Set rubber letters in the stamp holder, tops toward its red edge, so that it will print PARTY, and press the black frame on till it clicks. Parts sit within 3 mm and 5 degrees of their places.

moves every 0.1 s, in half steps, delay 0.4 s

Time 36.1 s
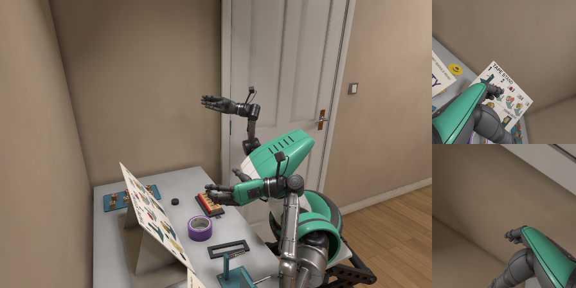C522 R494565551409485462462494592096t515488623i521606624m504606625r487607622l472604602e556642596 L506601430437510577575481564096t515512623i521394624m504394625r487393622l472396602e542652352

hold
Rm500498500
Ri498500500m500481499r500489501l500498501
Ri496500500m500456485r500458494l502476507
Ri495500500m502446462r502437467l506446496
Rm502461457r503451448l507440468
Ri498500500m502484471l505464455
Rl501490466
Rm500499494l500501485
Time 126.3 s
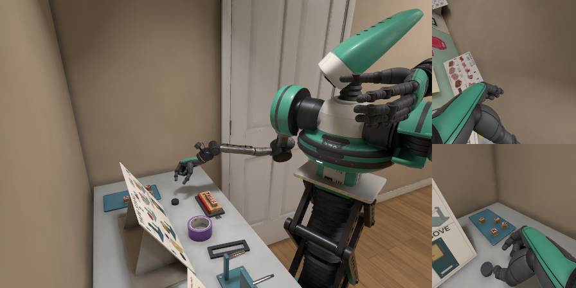C522 R457653520459579454426501568021t515522624i515572625m506543574r490540566l479539559e580625536 L562519365403509522520481596096t515512623i521394624m504394625r487393622l472396602e669567349

R439512521500560500500
R437512519500558500500
R439514519502554499500
R443516518502546499500
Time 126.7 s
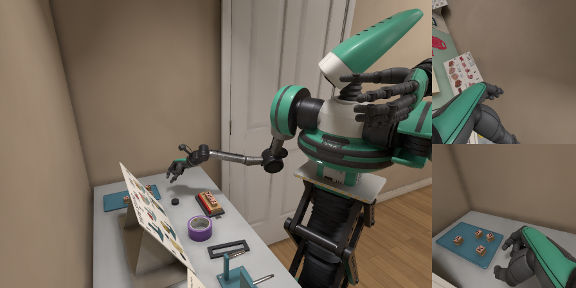C522 R444654527443579475461501592021t515522624i515572625m506543574r490540566l479539559e565632521 L562519365403509522520481596096t515512623i521394624m504394625r487393622l472396602e669567349

R453520517499532498500
R464520513499518498500
R481516508502508499500
R494508502
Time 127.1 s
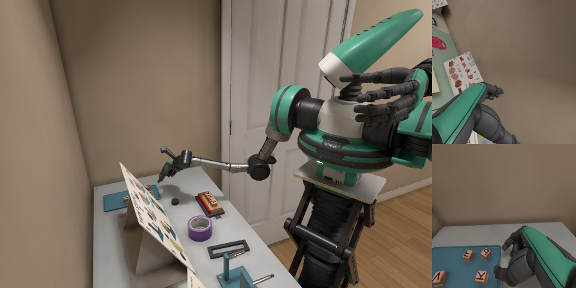C522 R431657532438578498498500600021t515522624i515572625m506543574r490540566l479539559e546630508 L562519365403509522520481596096t515512623i521394624m504394625r487393622l472396602e669567349

hold
hold
R488502502
R476508505500502500500
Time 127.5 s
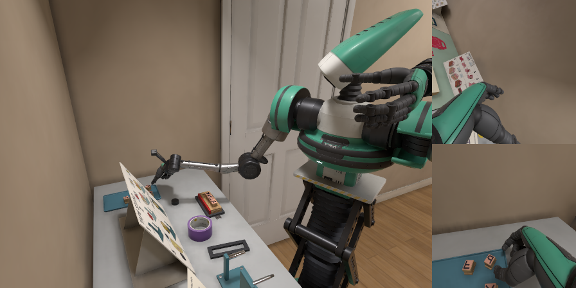C522 R426660534438579504506500600021t515522624i515572625m506543574r490540566l479539559e540627506 L562519365403509522520481596096t515512623i521394624m504394625r487393622l472396602e669567349

R466518506
R463526507497502499500
R468534506
R478536505
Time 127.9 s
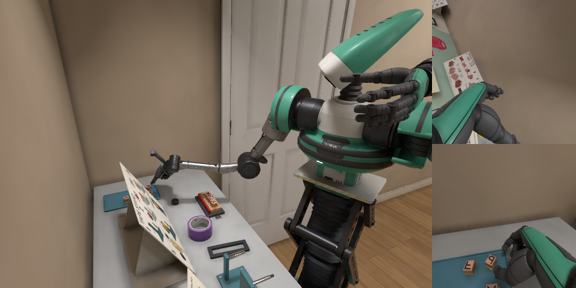C522 R424660535438579505507500600021t515522624i515572625m506543574r490540566l479539559e537626505 L562519365403509522520481596096t515512623i521394624m504394625r487393622l472396602e669567349

R490532501
R496522501
R500512500
hold
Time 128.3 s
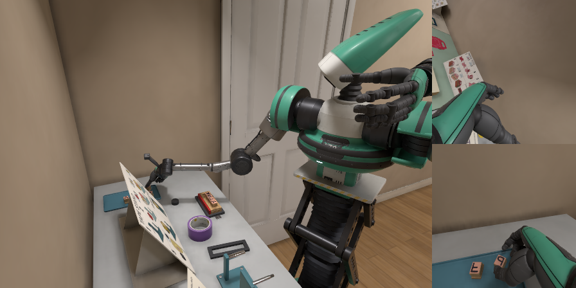C522 R417668536439579504508501600021t515522624i515572625m506543574r490540566l479539559e529621505 L562519365403509522520481596096t515512623i521394624m504394625r487393622l472396602e669567349

hold
Rt500502500i500497500
Rt500504500i500495500
R501500502t500504500i500495500
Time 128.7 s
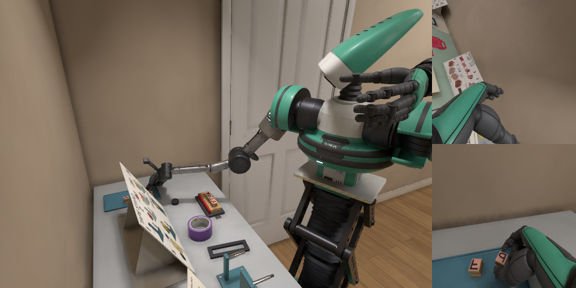C522 R416670536439579504508501600021t515522624i515572625m506543574r490540566l479539559e528620505 L562519365403509522520481596096t515512623i521394624m504394625r487393622l472396602e669567349

Rt500504500i500495500
Rt500503500i500495500
R502500499t500503500i500495500
Rt500503500i500494500
Ri500496499
R500500500t500509498i501491497m500500498r500501498l500500499
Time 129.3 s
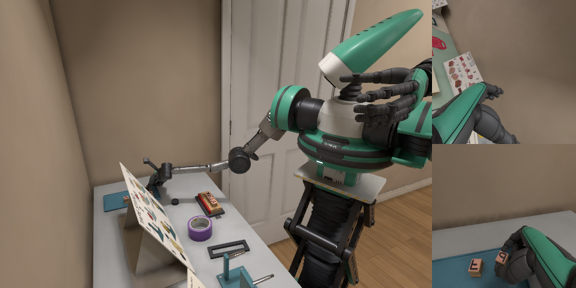C522 R417671536439579504508501600013t515526624i515566626m506543574r490540566l479539559e528620505 L562519365403509522520481596096t515512623i521394624m504394625r487393622l472396602e669567349

Rt501516495i502485494m501500497r500500497l500500497
Rt501517495i502485495r500500497l501500497
Rt502518495i503484495m500500497r500500497
Rm500500497r500500497l501501498
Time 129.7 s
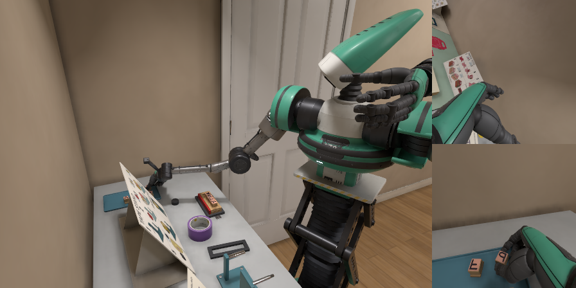C522 R417671536439579504508501600011t515527625i515563626m506543574r490540566l479539559e528620505 L562519365403509522520481596096t515512623i521394624m504394625r487393622l472396602e669567349

Rm500500497r500500497l500500498
Rt501516495i502483494m500500497r500500497l500500498
Rm500500497r500501497l500500498
R500496500
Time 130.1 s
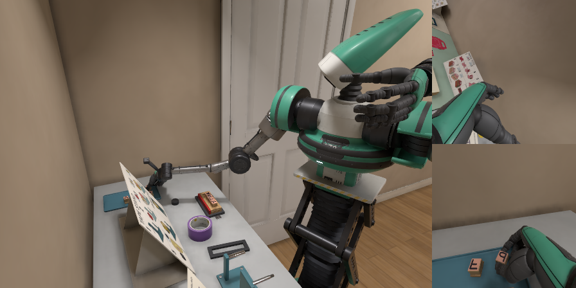C522 R417671536439579504508501600009t515529624i516563625m507543570r490540562l479540556e528620505 L562519365403509522520481596096t515512623i521394624m504394625r487393622l472396602e669567349

R500476500t502516495m500500497r500501498l500501498
R504454499500498500500
R520438496500488500500e536524516
R539438492500476500500m500501499r500501499l500501499
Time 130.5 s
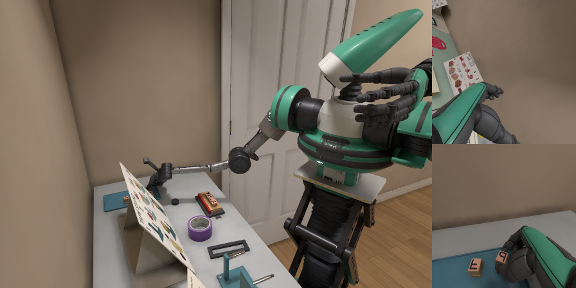C522 R417671536439579504508501600009t515529624i515563625m507543566r490540559l479540553e528620505 L562519365403509522520481596096t515512623i521394624m504394625r487393622l472396602e669567349

R552450492502460499500
R558470492502450499500
R560482492501444502500m500501499r499501499
R560486490501444502500e590512573
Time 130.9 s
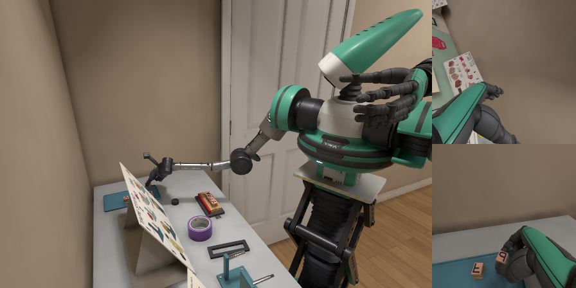C522 R419661535439579501502501600009t515529624i515563625m507544564r490541557l478541552e536625508 L562520365403509522520481596096t515512623i521394624m504394625r487393622l472396602e669567349

R558488491500444500500
R557492489500442500500
R559494488498442501500
R559496488498442501500
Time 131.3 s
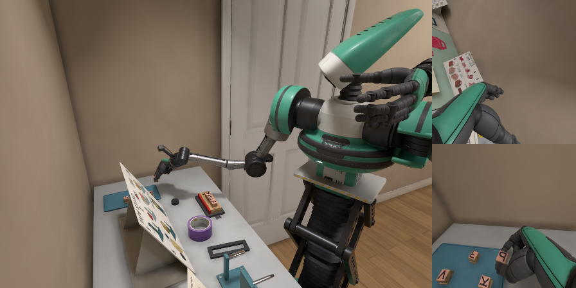C522 R432655532442579480467500594010t515529624i515563625m507545563r490542556l478542551e555630520 L562519365403509522520481596096t515512623i521394624m504394625r487393622l472396602e669567349

R559498488500442500500
R557498489500442500500e545434591
R559500486498444501500e535426586
R557502487498444501500e524428572
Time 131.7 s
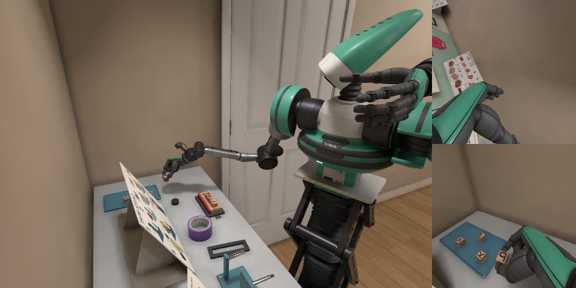C522 R445653529455579459432500574010t515529624i515563625m507545562r489542556l478542551e569625536 L562519365403509522520481596096t515512623i521394624m504394625r487393622l472396602e669567349

R557504489498444501500e515440554
R555504489500444500500e507458536
R555506487500444500500
R554508485500444500500
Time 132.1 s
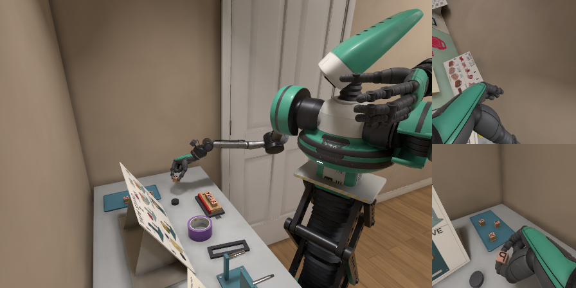C522 R458653525475579444409500541010t515529624i515563625m507545562r489542556l478542551e577612553 L562519365403509522520481596096t515512623i521394624m504394625r487393622l472396602e669567349

R556508485498444501500
R554510485497444499500
R552514486499450498500
R550520487500458500500
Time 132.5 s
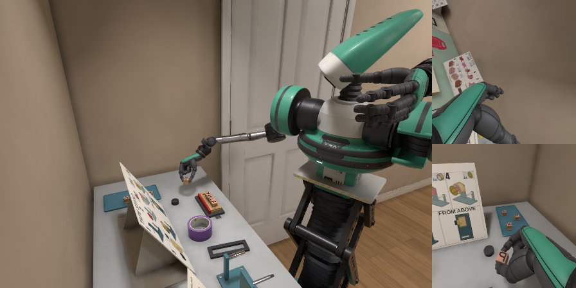C522 R471655522499580439400500501010t515529624i515563625m507545562r489542556l478542551e579606558 L562519365403509522520481596096t515512623i521394624m504394625r487393622l472396602e669567349

R541524490500474500500
R527524494499486498500
R514516498
R506506498
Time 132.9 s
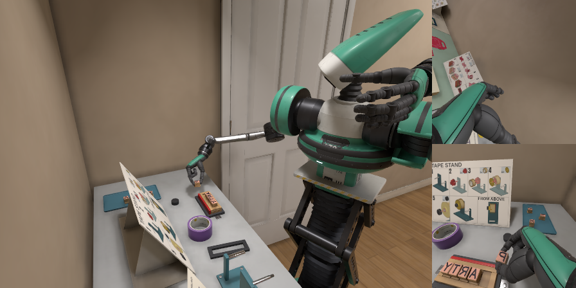C522 R483657519522579443407500464010t515529624i515563625m507545562r489542556l478542551e577606558 L562519365403509522520481596096t515512623i521394624m504394625r487393622l472396602e669567349

hold
hold
hold
R501500497
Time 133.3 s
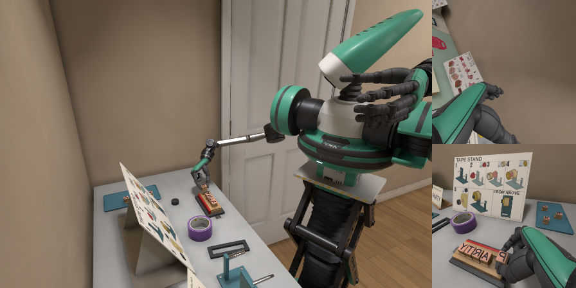C522 R489661518528579445410500456010t515529624i515563625m507545562r489542556l478542551e578607557 L562519365403509522520481596096t515512623i521394624m504394625r487393622l472396602e669567349

R504500492
R505502490498498501500
R505502490
R505502490
R505504490
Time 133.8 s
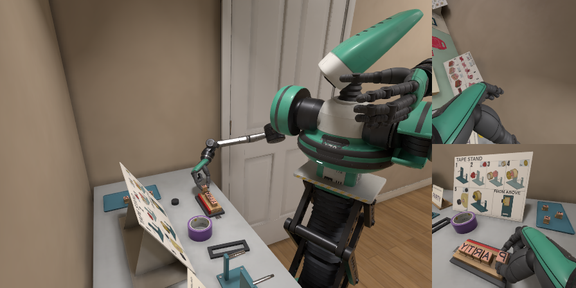C522 R489661517528579445410500456010t515529624i515563625m507545562r489542556l478542551e578607557 L562519365403509522520481596096t515512623i521394624m504394625r487393622l472396602e669567349

R506506492
R504508492501498502500
R503508495
R501510497500500500500
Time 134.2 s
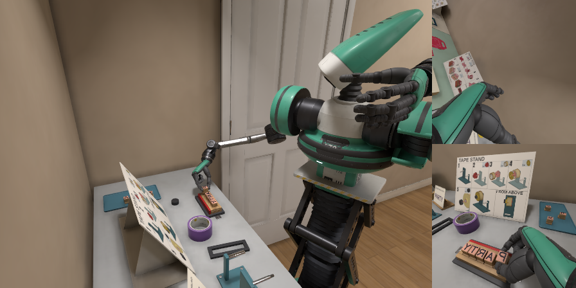C522 R490662515528579445411500455010t515529624i515563625m507545562r489542556l478542551e579608556 L562519365403509522520481596096t515512623i521394624m504394625r487393622l472396602e669567349

R502510499
R500510500
R500510500
R500510500
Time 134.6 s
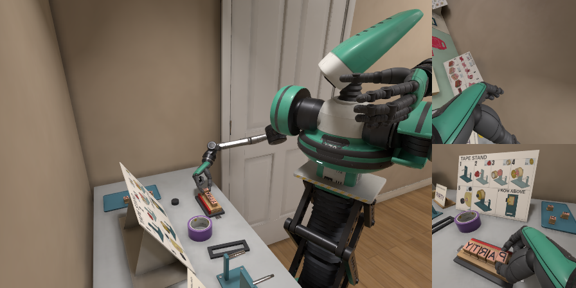C522 R491664514528579445411499454010t515529624i515563625m507545562r489542556l478542551e579609556 L562519365403509522520481596096t515512623i521394624m504394625r487393622l472396602e669567349

R500510500
hold
R500498500
hold
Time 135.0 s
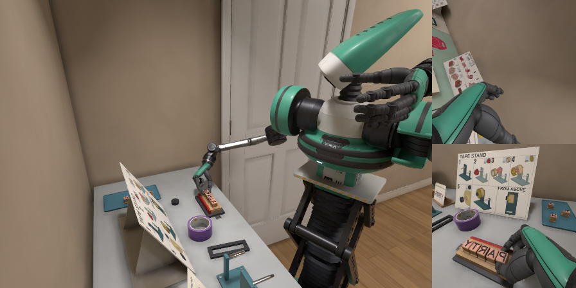C522 R491666514528579445411499454010t515529624i515563625m507545562r489542556l478542551e579610555 L562519365403509522520481596096t515512623i521394624m504394625r487393622l472396602e669567349

R500500500
hold
hold
hold
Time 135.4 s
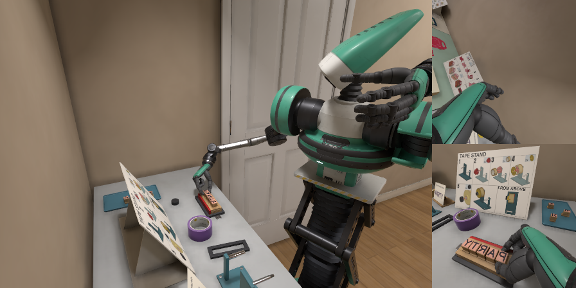C522 R491666514528579445411499454010t515529624i515563625m507545562r489542556l478542551e579610555 L562519365403509522520481596096t515512623i521394624m504394625r487393622l472396602e669567349

Rt501512497i502488497
Rt500503499i500497499
Rt500499500i500501500
Rt500499500i500501500
Rt500498500i500501500
Rt500498500i500502500
Rt500494500i500507500m500500502r500499502l500499501
Rt500489500i500512500m500499505r500499504l501498503
Rt500485500i500516500m500499506l501498506
Rt500485500i500515500m499500506r500499506l500500504
Rt500491500m499500506l500500502
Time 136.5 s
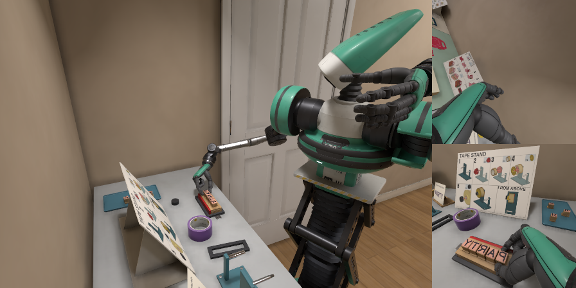C522 R491666514528579445411500454015t515526624i515566626m507545562r489542556l478542551e579610555 L562519365403509522520481596096t515512623i521394624m504394625r487393622l472396602e669567349

Rm500499505r500499505l500500502
Rr500500502
Rr500500502
Rl501500501
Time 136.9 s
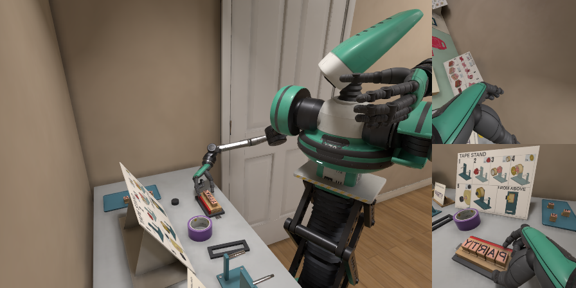C522 R491666514528579445411499454041t515509624i515585626m506544570r490541562l478540556e579610555 L562519365403509522520481596096t515512623i521394624m504394625r487393622l472396602e669567349

hold
R500494500
R500472500l500499501
R503450491500498500500
R510444457503486501500
R518450421503472503500
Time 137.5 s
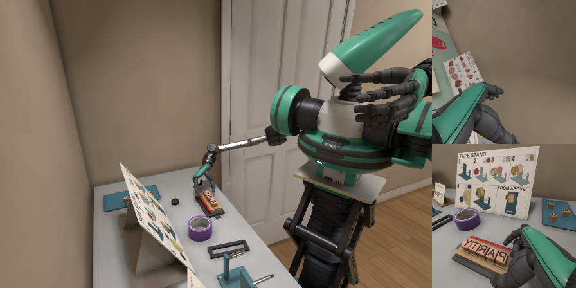C522 R491666514528579445411499454043t515507624i515587626m507543574r490540566l479540559e579609555 L562519365403509522520481596096t515512623i521394624m504394625r487393622l472396602e669567349

R520466395505458503500
R521480385506448505500
R524490380506442506500e412494500
R525496379506440506500
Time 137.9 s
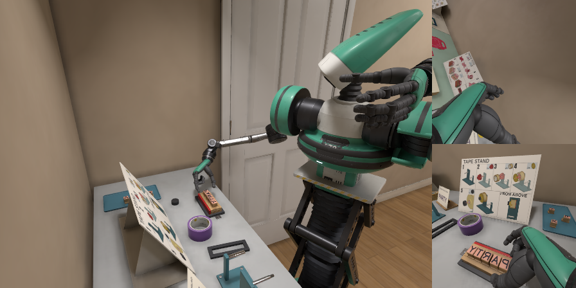C522 R492656508531580448414499448043t515507624i515587626m507543574r490540566l478539559e578607557 L562519365403509522520481596096t515512623i521394624m504394625r487393622l472396602e669567349

R525502379504442507500
R525504379503442510500
R527508379503442510500
R526512381503444510500
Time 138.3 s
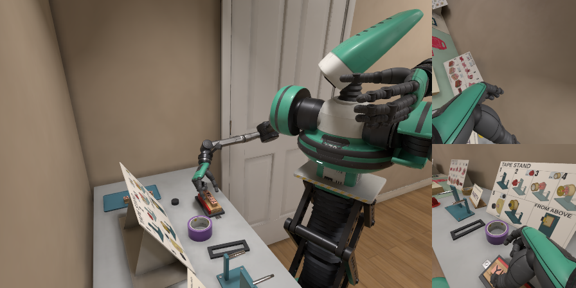C522 R498653484544583466440500420043t515507624i515587626m507543574r490540566l478539559e561605557 L562519365403509522520481596096t515512623i521394624m504394625r487393622l472396602e669567349

R525516384501444510500
R525522385499446509500
R524528394499452509500
R521532412498462507500
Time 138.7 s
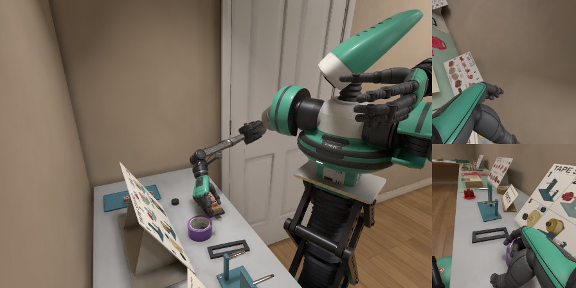C522 R504655460549586490479500402043t515507624i515587626m507543574r490540566l478539559e538606546 L562519365403509522520481596096t515512623i521394624m504394625r487393622l472396602e669567349

R513534441497478505500
R509532468497492503500
R505518488499498503500
R501506497
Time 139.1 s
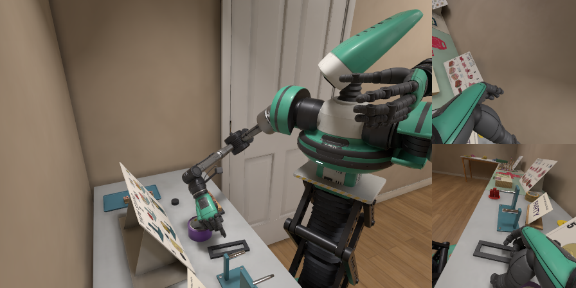C522 R509660438545589508517501401043t515507624i515587626m507543574r490540566l478539559e526613524 L562520365403509522520481596096t515512623i521394624m504394625r487393622l472396602e669567349

hold
hold
hold
R503502501
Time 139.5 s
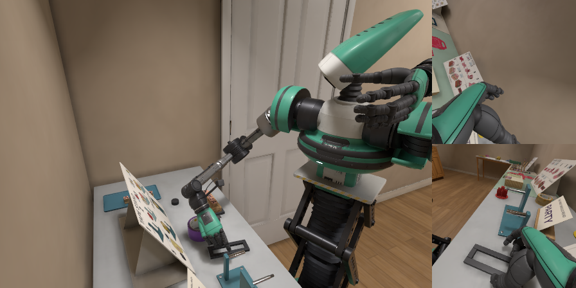C522 R510665432542590511524500403043t515507624i515587626m507543574r490540566l478539559e526615519 L562519365403509522520481596096t515512623i521394624m504394625r487393622l472396602e669567349

R507506502
R508508504
R507510502
R507508502
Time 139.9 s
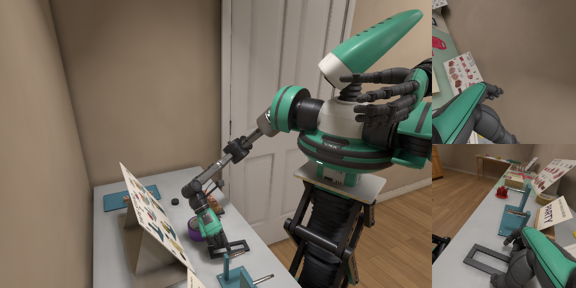C522 R510666432542590511524500403043t515507624i515587626m507543574r490540566l478539559e526615519 L562519365403509522520481596096t515512623i521394624m504394625r487393622l472396602e669567349

R507508502499500498500
R505510503
R504512501
R503512501
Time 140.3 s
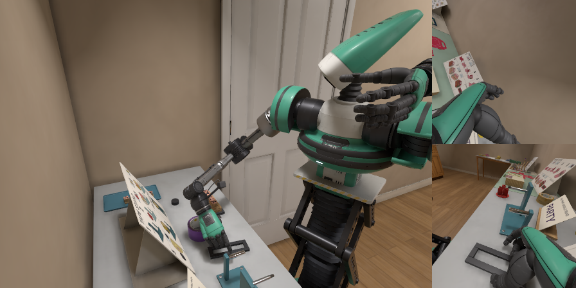C522 R512668433542590511524500403043t515507624i515587626m507543574r490540566l478539559e527616520 L562519365403509522520481596096t515512623i521394624m504394625r487393622l472396602e669567349

R503510501
R503510501
R502510499
R500510500
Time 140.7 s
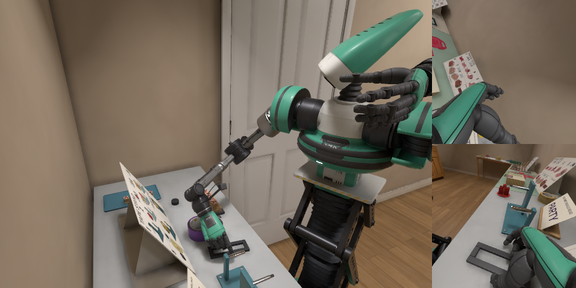C522 R513670433543590510524500403043t515507624i515587626m507543574r490540566l478539559e528616520 L562519365403509522520481596096t515512623i521394624m504394625r487393622l472396602e669567349

R500510500
R500510500
R500510500
R500510500
